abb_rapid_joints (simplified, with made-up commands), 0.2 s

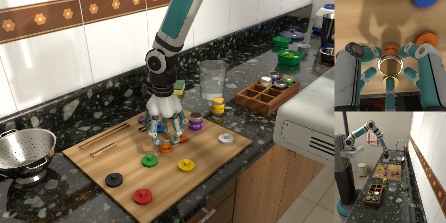R joints -16 46 108 1 26 166, 537 135 925, -1 0 -100, -87 -49 0, 56, tips 0 -36 147, 34 -11 147, 21 29 147, -21 29 146, -34 -11 147. Torso joints 842. Base. Camera -30 664 1463, 63 -60 -50, -70 -71 -3
MoveAbsJ [-15.6,46.5,107.6,0.6,26.1,165.5], v10, fine, tool0;
g_MoveTo 56.2;
Set_thumb [0.0,-36.3,147.1];
Set_index [34.2,-11.2,146.7];
Set_middle [21.3,29.2,146.7];
Set_ring [-21.1,29.1,146.5];
Set_little [-34.3,-11.0,146.8];
Set_torso [842.5];
Set_base [0.0,0.0,0.0];

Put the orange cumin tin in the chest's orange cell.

MoveAbsJ [-15.5,47.3,107.4,0.6,25.3,165.5], v40, fine, tool0;
g_MoveTo 56.9;
Set_thumb [0.0,-36.4,147.1];
Set_index [33.8,-10.7,146.7];
Set_middle [21.9,29.8,146.7];
Set_ring [-20.7,29.5,146.4];
Set_little [-34.8,-11.5,146.7];
